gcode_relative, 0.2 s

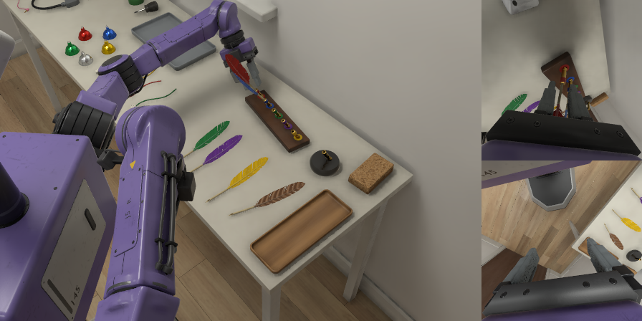R 288 57 303, 0 0 -100, 0 100 0, 94. L 360 692 76, 40 -36 -84, 91 3 42, 26. Camera 474 -368 965, -10 65 -76, 99 10 -4

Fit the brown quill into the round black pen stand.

T2 G91 G1 X-9.7 Y8.6 Z21.1
